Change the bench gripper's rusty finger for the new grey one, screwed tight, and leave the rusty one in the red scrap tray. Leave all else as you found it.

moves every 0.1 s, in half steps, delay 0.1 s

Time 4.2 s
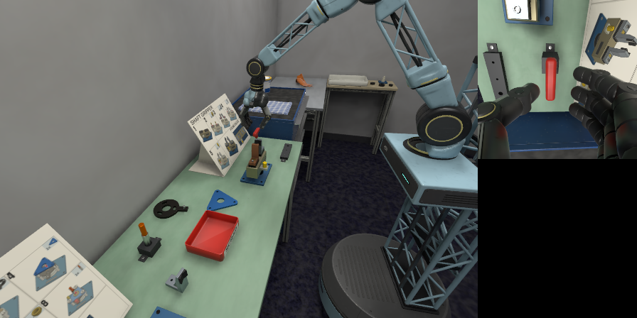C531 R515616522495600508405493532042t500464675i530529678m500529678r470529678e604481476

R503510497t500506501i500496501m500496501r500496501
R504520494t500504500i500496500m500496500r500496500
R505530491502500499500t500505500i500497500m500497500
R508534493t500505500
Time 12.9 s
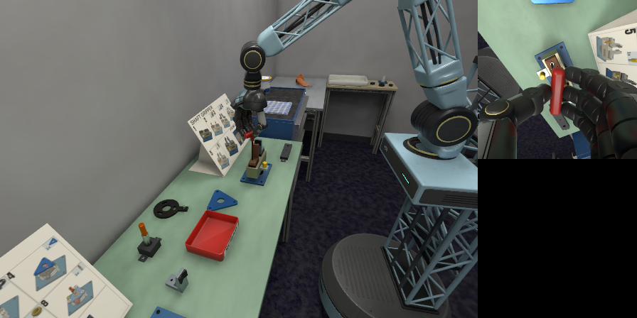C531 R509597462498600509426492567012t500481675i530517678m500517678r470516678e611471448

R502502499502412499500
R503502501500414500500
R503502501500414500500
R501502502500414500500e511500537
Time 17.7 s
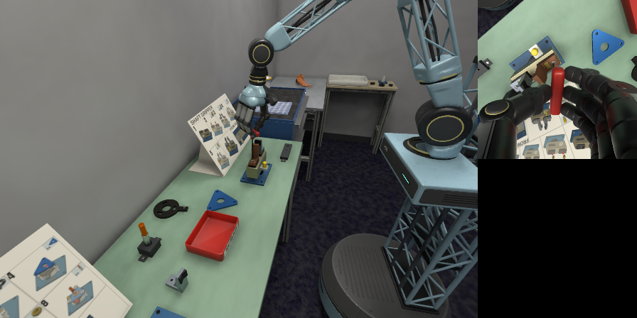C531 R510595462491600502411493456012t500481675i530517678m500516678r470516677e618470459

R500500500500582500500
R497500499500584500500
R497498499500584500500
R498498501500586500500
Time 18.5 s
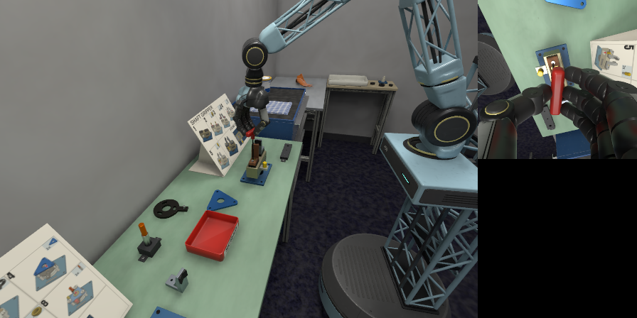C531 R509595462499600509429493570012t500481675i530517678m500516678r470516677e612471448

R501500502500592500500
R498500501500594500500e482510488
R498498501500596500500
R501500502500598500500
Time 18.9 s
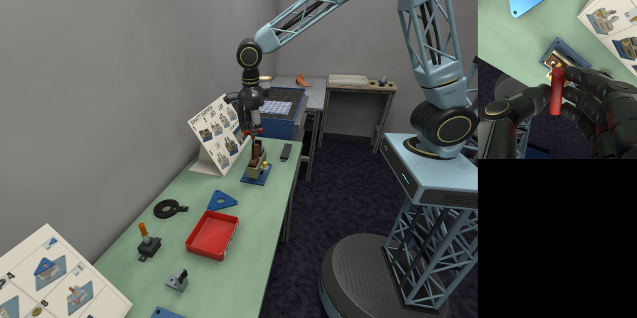C531 R510595462504600508488493599012t500481675i530517678m500516678r470516677e608473445

R501500502500598500500
R501500502497598499500
R502500504498598501500
R502498504500598500500
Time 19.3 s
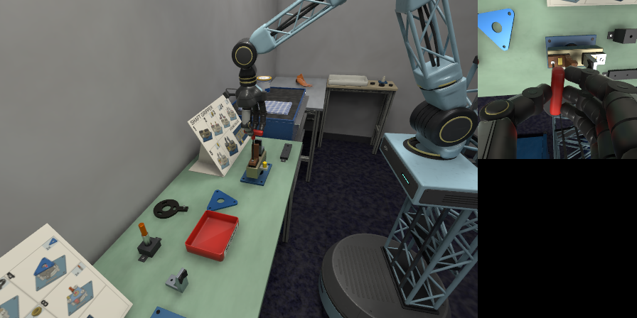C531 R510595463508600502555494583012t500481675i530517678m500516678r470516677e606474442

R503498501500598500500
R501500502500598500500
R501500502498590501500
R502500499498574501500
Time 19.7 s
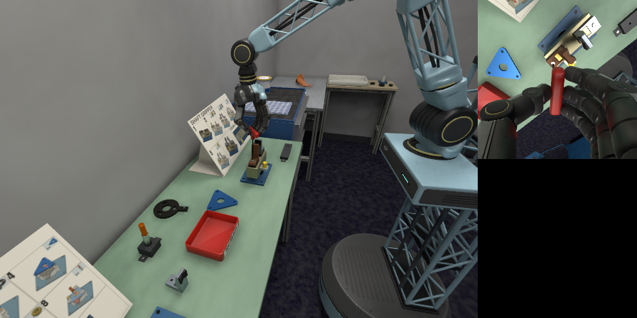C531 R510595463508600496596493527012t500481675i530517678m500516678r470516677e605475438

R502500499500550500500
R501500502499524498500
hold
R501500502500500500500
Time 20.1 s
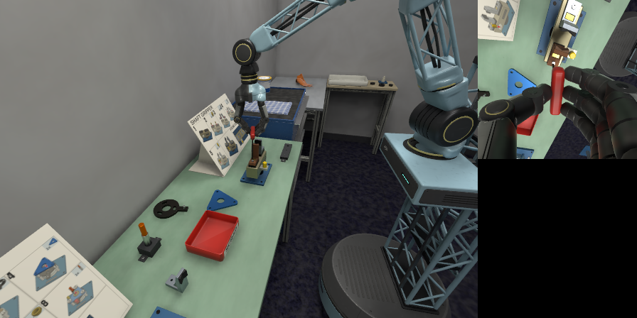C531 R510595463506600494600493497012t500481675i530517678m500516678r470516677e605475437

hold
hold
hold
R502502499t500521491i500487495r500487495
R504504498
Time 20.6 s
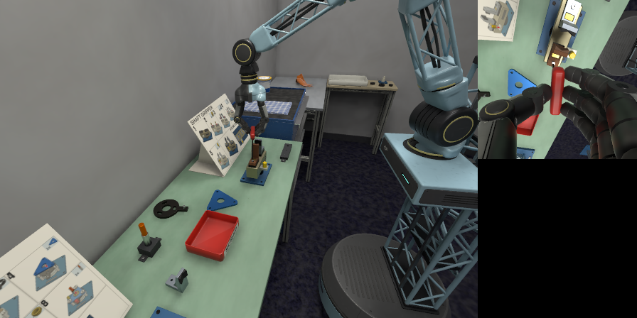C531 R510595463506600494600494497012t500481675i530517678m500516678r470516677e605475437

R502506499
R500508500
R500510500
hold
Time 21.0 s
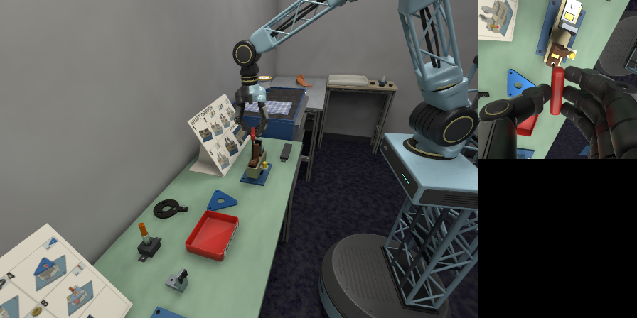C531 R510596463506600494600493497012t500481675i530517678m500516678r470516678e605475437

hold
hold
R498500501500480500500
R498502501500454500500
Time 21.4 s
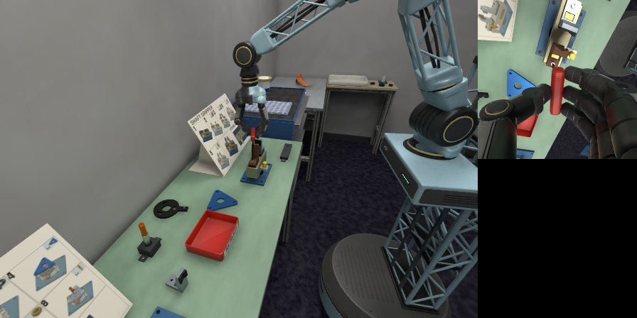C531 R511597463506600494600494498012t500481675i530517678m500516678r470516678e605475437

R498502501500428500500
R498502501500410500500e498500522
R497502499500400500500
R497502499502398499500
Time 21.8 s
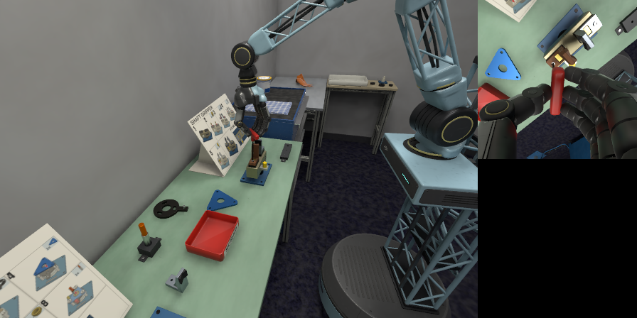C531 R510597463509600498586494550012t500481675i530517677m500516678r470516678e604475440

R497502499502400499500
R497502499500400500500
R497502499500400500500
R499502498500400500500
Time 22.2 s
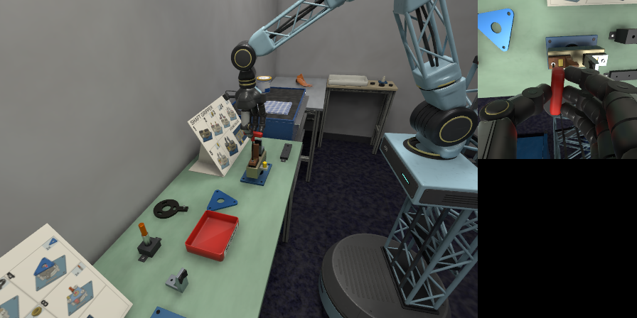C531 R509597463508600504532494595012t500481675i530517678m500516678r470516678e605475443

R500502496500400500500
R501502497500400500500
R502502499500402500500
R501502497500406500500
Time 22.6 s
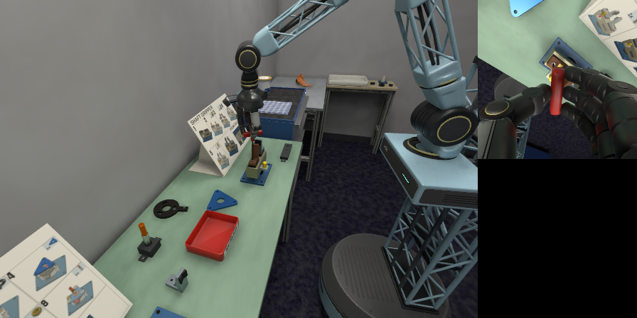C531 R509597462503600508461494592012t500481675i530517677m500516678r470516678e608473446

R501502497502408499500
R502502499500408500500
R504502498500410500500e519494531
R504502500500412500500
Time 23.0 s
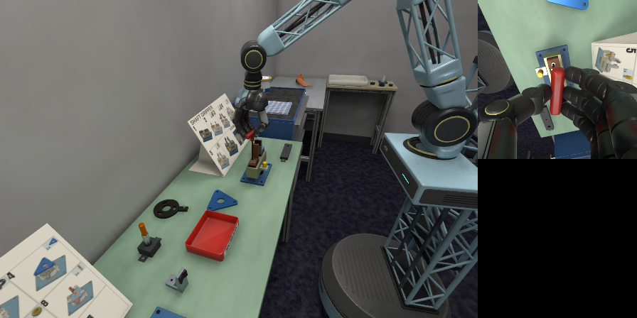C531 R509597461497600508409493541012t500481675i530517677m500516678r470516678e613471452

R503502501500414500500
R502502499500414500500
R503502501500414500500
R503502501500416500500
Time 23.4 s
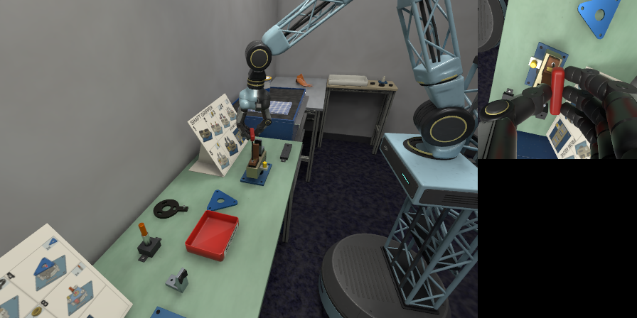C531 R510597461493600506401493488012t500481675i530517677m500516678r470516678e615470456

R503502501500416500500
R504502500500416500500
R503502503500416500500
R503502503499416498500
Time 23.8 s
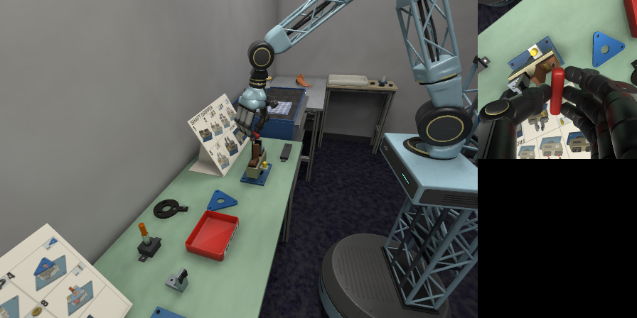C531 R510597461490600500431493428012t500481675i530517677m500516678r470516678e618471463

R502502504499414498500
R502502504500414500500
R502504504500414500500e498514548
R501504502500412500500
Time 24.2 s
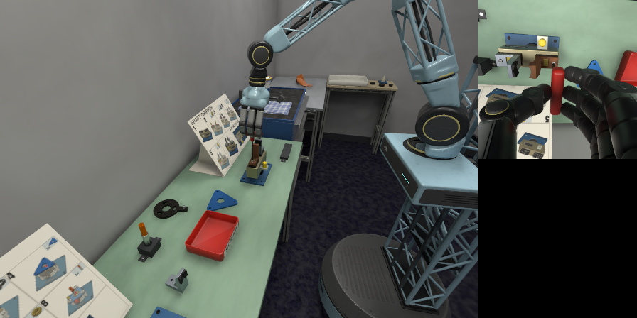C531 R511597461492600495486494401012t500481675i530517677m500516678r470516678e618473472

R502504504499408498500
R502504504499406498500
R500504504500404500500
R500504504500404500500
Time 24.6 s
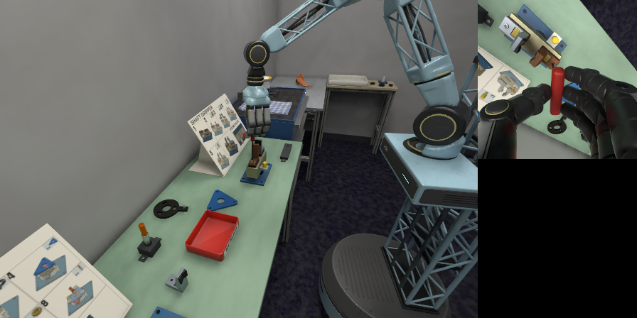C531 R511596462497600491550494414012t500481675i530517677m500516678r470516677e616477482

R499504503502402499500
R497504503501400497500
R496504502501400497500
R497504503499410498500
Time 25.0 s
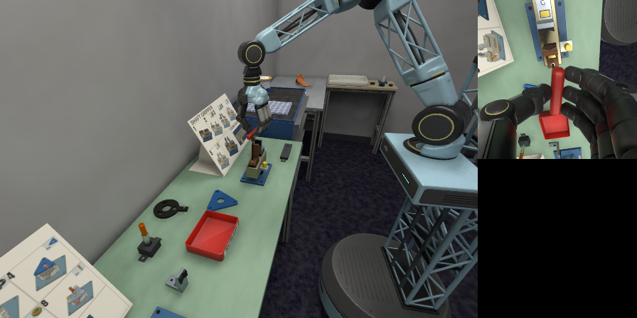C531 R511596462503600492591494460012t500481675i530517677m500516678r470516677e614482489

R498504501500426500500
R498504501500452500500
R500504500500478500500
hold
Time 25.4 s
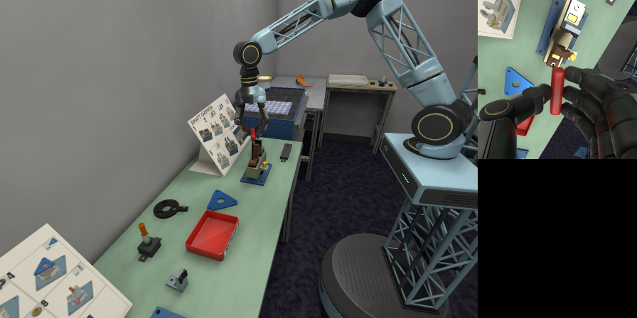C531 R510596463506600494600494505012t500481675i530517677m500516678r470516677e611487496

hold
hold
R500494500502510499500
R502486499502520499500
R502486499500536500500
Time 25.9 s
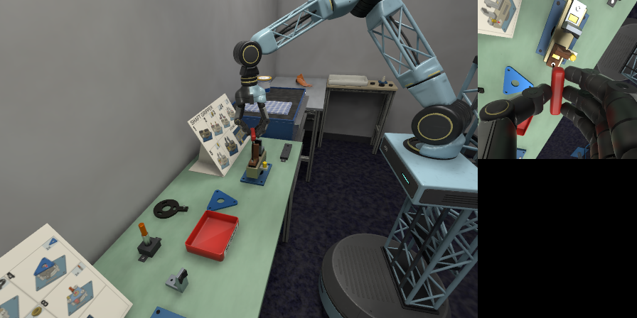C531 R510596463506600494600494502012t500481675i530517678m500516678r470516678e611486495

R503494501500552500500
R501498502500574500500
R501498497500592500500
R501498497498600501500
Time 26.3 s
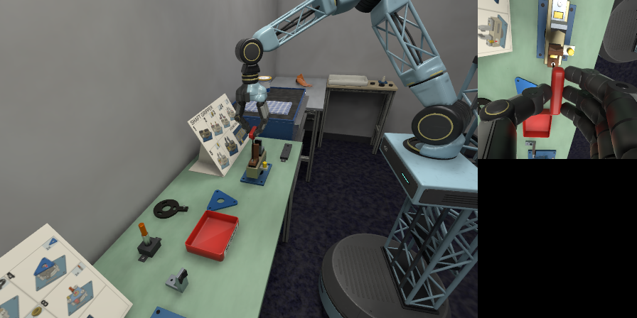C531 R510595463504600492594494468012t500481675i530517678m500516678r470516678e613483491

R500498500498600501500
R500498500500598500500
R501498497500596500500
R501498497500592500500
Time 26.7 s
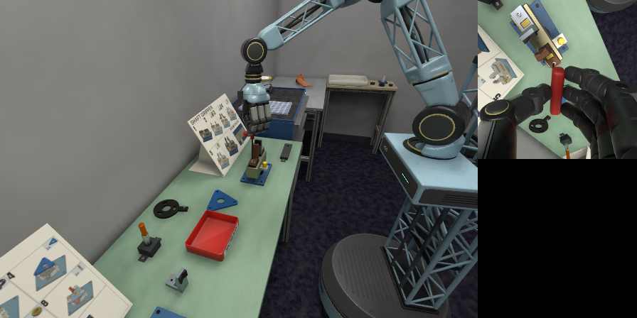C531 R510594462497600491542493409012t500481675i530517678m500516678r470516678e617475479

R500500500500590500500
R500498500500590500500
R499498498500590500500
R499498498501588502500e505488465
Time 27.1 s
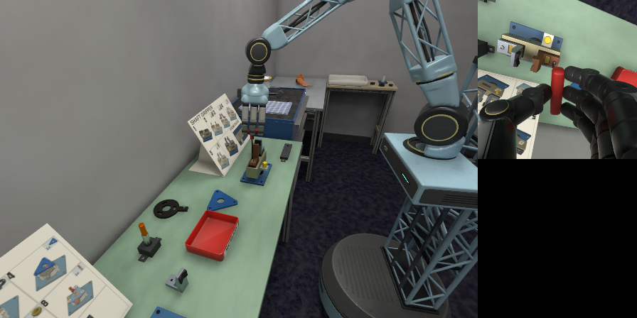C531 R510594462493600495478493403012t500481675i530517678m500516678r470516678e618472469

R499500498501586502500
R500500500500584500500
R499498498500584500500
R499500498500584500500
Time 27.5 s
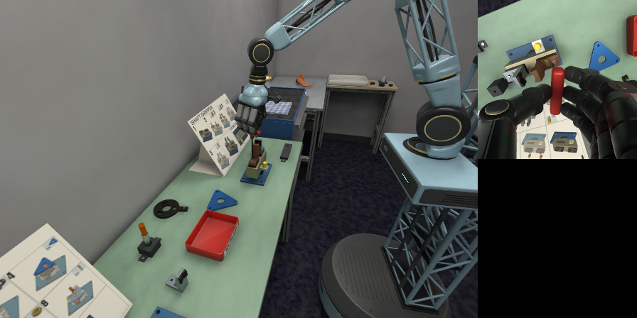C531 R510594462491600500425493434012t500481675i530517678m500516678r470516678e618470463

R500498500500584500500
R498498501500582500500
R498498501500582500500
R498500501500584500500
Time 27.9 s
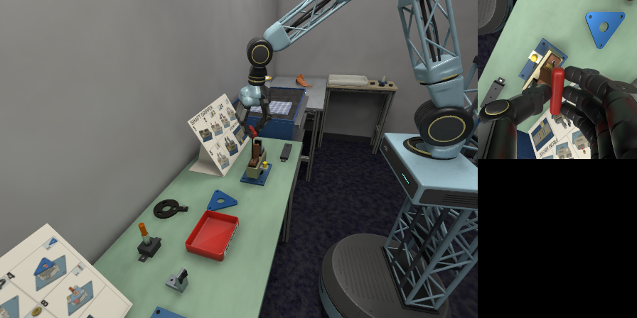C531 R510594462492600504402493481012t500481675i530517678m500516678r470516678e617470458

R500500500501584502500
R499500498501586502500
R500498500500586500500
R498498501500588500500
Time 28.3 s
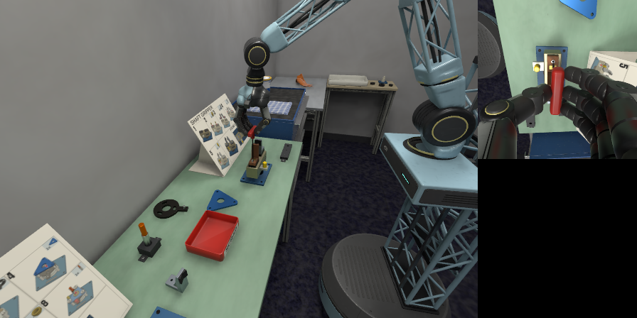C531 R510594462497600509412493548012t500481675i530517678m500516678r470516678e614471451

R499500503500590500500
R500502500500592500500
R500500500500592500500
R500500500500594500500
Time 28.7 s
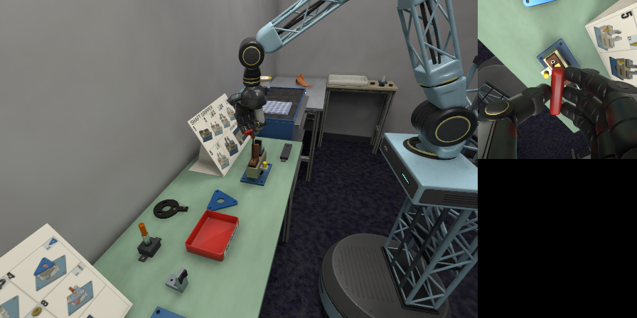C531 R510594463502600509452493588012t500481675i530517678m500516678r470516678e611472448

R501500502500596500500
R501500502500598500500e485508491
R501500502500598500500
R501500502500598500500
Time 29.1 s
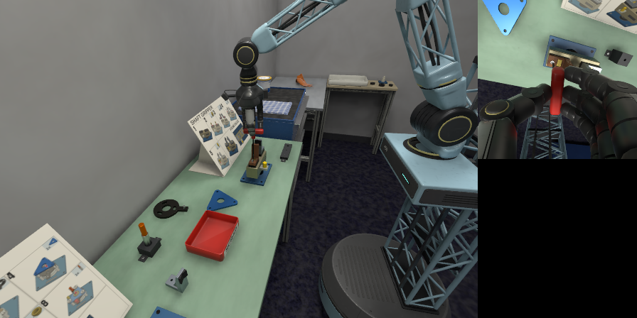C531 R510594463507600506519493598012t500481675i530517678m500516678r470516678e608473445

R500498500500600500500
R500498500500600500500
R501498502498598501500
R503500501498596501500
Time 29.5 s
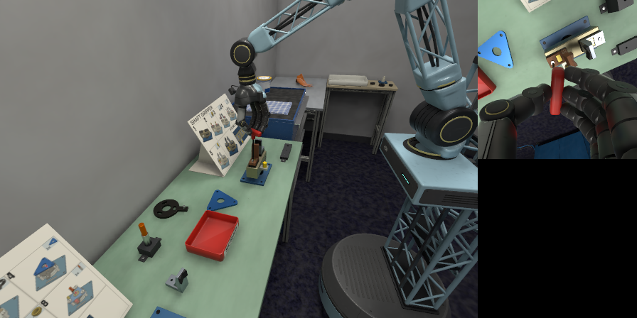C531 R510594463509600499584493554012t500481675i530517678m500516678r470516678e605474441

R503500501500586500500
R502500499500568500500
R500500500500542500500
hold
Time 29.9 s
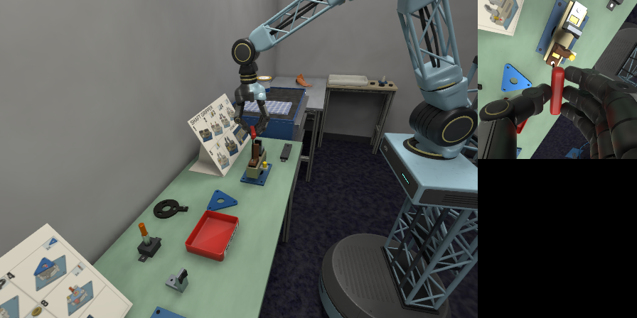C531 R510594463507600494600493500012t500481675i530517678m500516678r470516678e606474439

hold
R501502502500500500500
R501504502
R501506502
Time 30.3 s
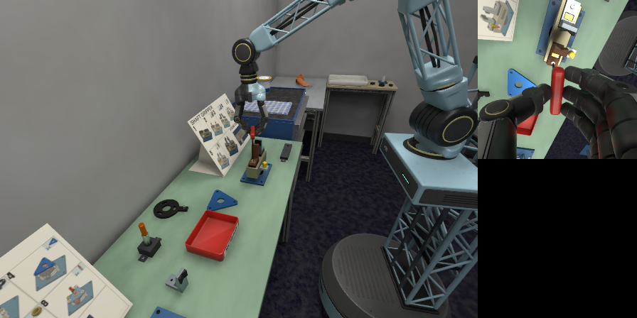C531 R510595463507600494600493496012t500481675i530517678m500516678r470516678e605474439

R500506500
R500508500
R500508500
R500506500
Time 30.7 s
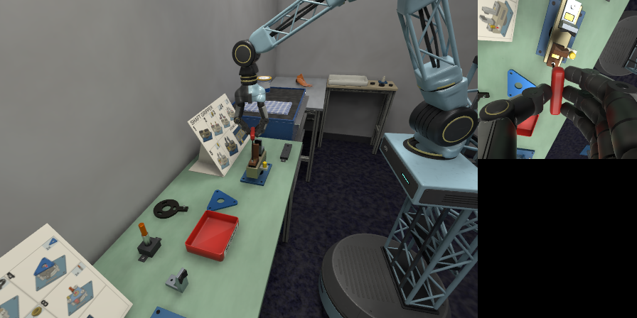C531 R510596463507600494600493497012t500481675i530517678m500516678r470516678e605475439

hold
hold
R500502500500478500500
R500502500500454500500
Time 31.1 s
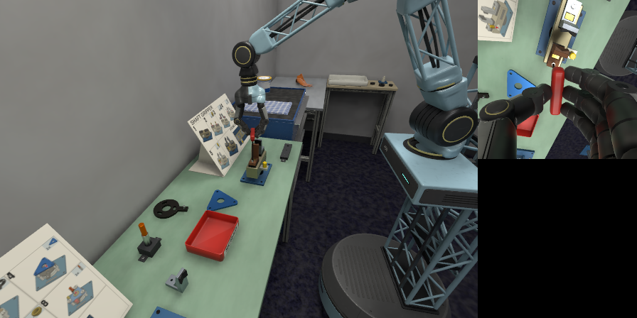C531 R510597463507600494600493498012t500481675i530517678m500516678r470516678e605475439

R498502501502428499500
R497502499502410499500
R497502499500400500500
R497502499500398500500e505498522
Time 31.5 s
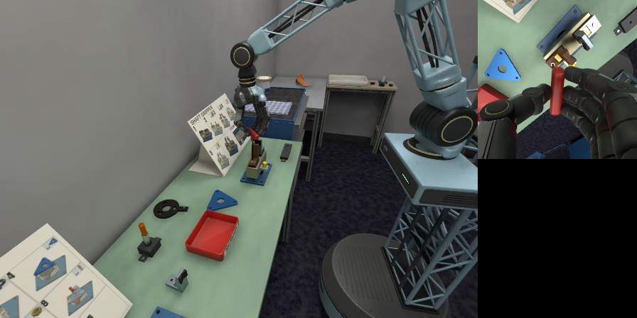C531 R510597463509600498586493550012t500481675i530517678m500516678r470516678e604475440

R497502499500398500500
R499502498500398500500
R499502498502400499500
R499502498502402499500
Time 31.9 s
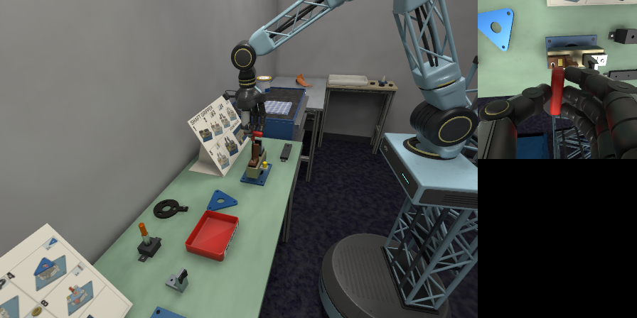C531 R509596463508600505523493597012t500481675i530517677m500516678r470516678e606474445

R498502496500402500500
R501502497500404500500m500487495r500488495
R501502497500404500500
R501502497500404500500
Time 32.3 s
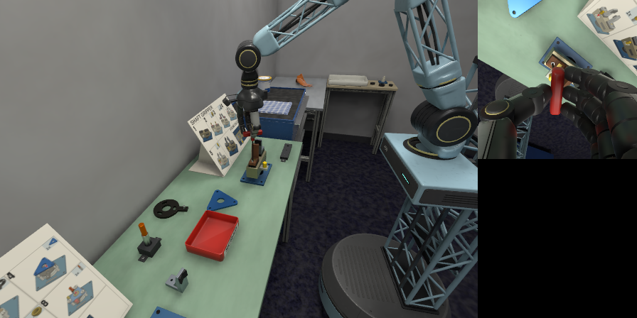C531 R509596462502600509456493589012t500481675i530517677m500516678r470516678e609473448

R502502499502406499500
R502502499500408500500
R502502499500410500500
R502502499500412500500e517494530
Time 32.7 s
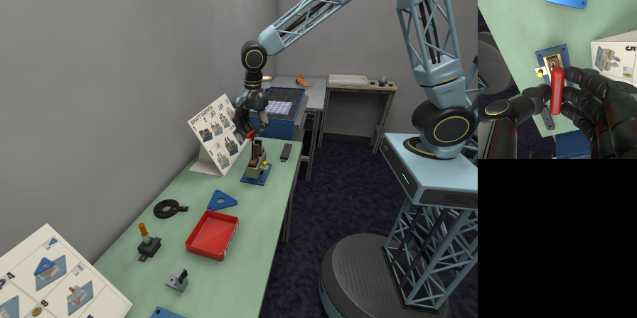C531 R509596462497600509414493550012t500481675i530517677m500516678r470516678e612471451

R502502499502412499500
R503502501500414500500
R504502500500414500500
R503502501500416500500
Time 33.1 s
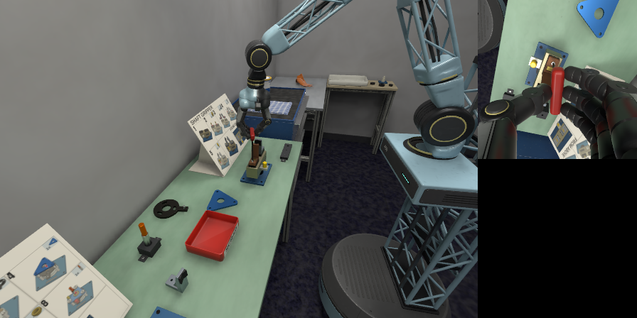C531 R510596461492600505402493482012t500481675i530517677m500516678r470516678e616470458

R501502502500416500500
R501502502500416500500
R503502503500414500500
R503504501500414500500
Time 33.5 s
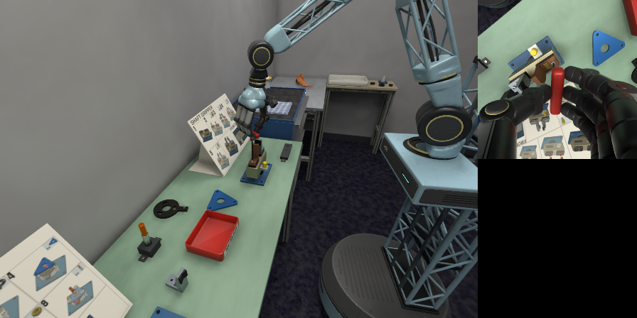C531 R510596461490600500424493435012t500481675i530517677m500516678r470516678e617470463

R501504502500414500500e499512546
R502504504502412499500
R502504504502410499500
R501504502499410498500
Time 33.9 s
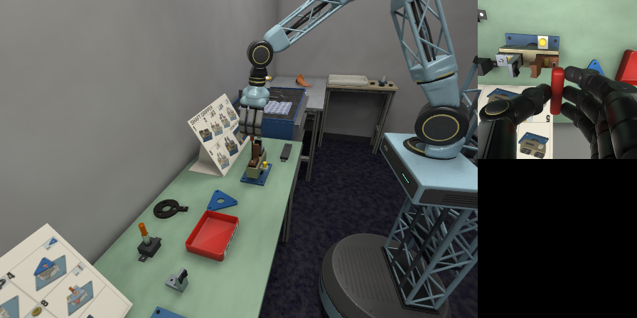C531 R511596462492600495477494403012t500481675i530517677m500516677r470516677e618472471

R500504504499408498500
R500504504500406500500
R499504503500404500500
R499504503499402498500e483534559
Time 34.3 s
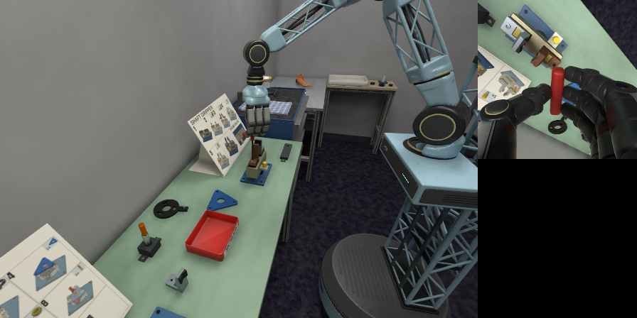C531 R511596462498600491550494414012t500481675i530517677m500516677r470516677e616478483

R497504503499400498500
R499504503500400500500
R498504501502400499500
R498504501502410499500
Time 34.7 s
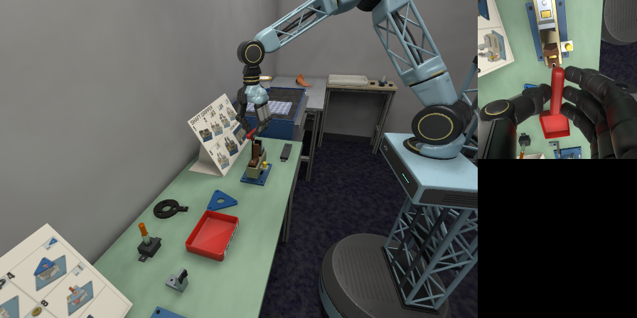C531 R510596463504600492595494468012t500481675i530517677m500516677r470516677e612484494

R496504502501426497500
R500504500499452498500
R500504500500478500500
hold
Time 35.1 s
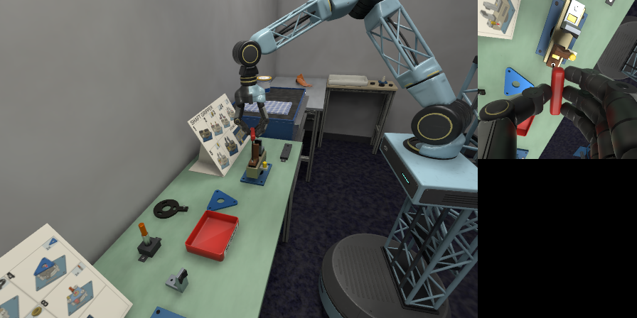C531 R510596463507600494600494505012t500481675i530517677m500516677r470516677e610488498

hold
hold
R500494500501510497500
R502486499501520497500
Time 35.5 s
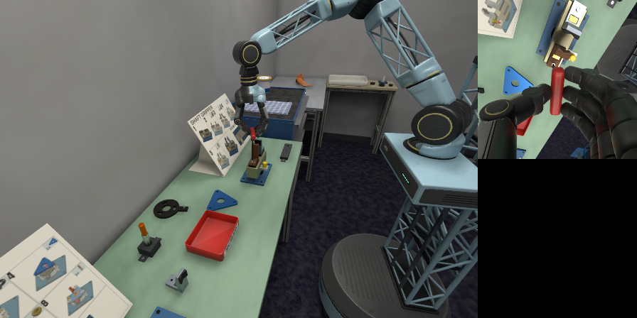C531 R510596463507600494600493503012t500481675i530517678m500516677r470516677e610488498

R502486499500536500500
R502492499500550500500
R502498499500572500500
R501500497500592500500
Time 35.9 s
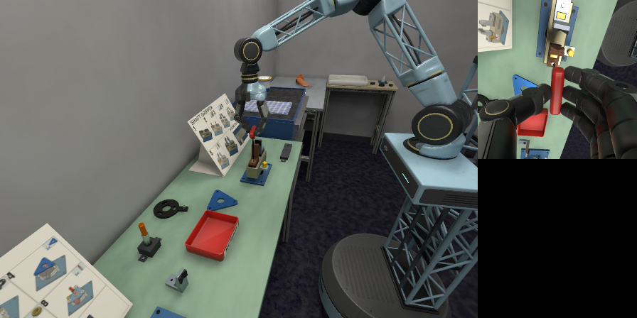C531 R510594463505600492595493468012t500481675i530517678m500516677r470516677e613484493

R504498498500600500500
R504498498500600500500
R502500499500598500500
R501498497501596502500
